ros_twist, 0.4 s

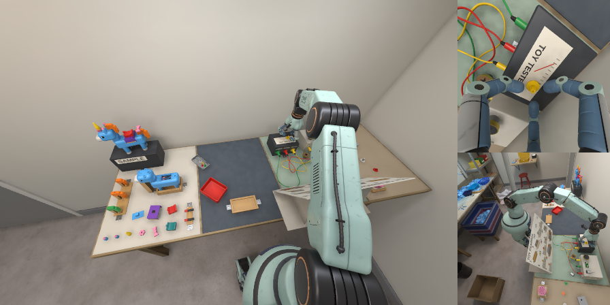R 609 -272 99, 0 -1 -100, 100 3 0, 35, tips 0 -25 132, 22 13 133, -22 13 132. Base. Camera 44 196 748, 61 -11 -78, -18 -98 0

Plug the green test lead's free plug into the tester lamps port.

twist: {linear: {x: -0.001, y: 0.000, z: -0.035}, angular: {x: 0.00, y: 0.00, z: 0.00}}
gripper: {position: 0.035}
thumb: {thumb_x: 0.000, thumb_y: 0.000, thumb_z: 0.000}
index: {index_x: 0.000, index_y: 0.000, index_z: 0.000}
middle: {middle_x: 0.000, middle_y: 0.000, middle_z: 0.000}
cmd_vel: {linear: {x: 0.000, y: 0.000}, angular: {z: 0.000}}
